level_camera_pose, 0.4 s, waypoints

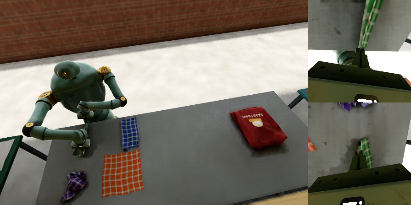R -571 1060 414, -29 95 -5, -94 -30 -14, 2. L -608 1058 652, -28 96 -4, -95 -29 -14, 2. Base. Camera 1955, -3 78 62, 100 4 0
R357765354471595495406470486002 L348765413472596496405471486002 B500500500

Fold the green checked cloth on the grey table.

R366772355456589492411455487000 L357771415457590494411457487001
